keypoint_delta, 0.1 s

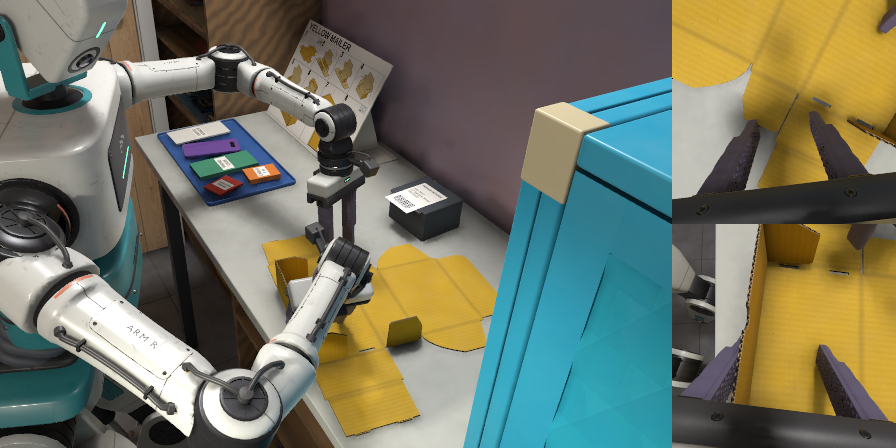R -19 760 813, -17 86 47, 95 1 31, 79. L 22 735 1003, 5 99 -9, -58 -5 -81, 60. Base. Camera 780, 1 56 83, 100 -2 0

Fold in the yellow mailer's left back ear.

R502508501492499495501504497 L514499503517499497479501507 B500500500
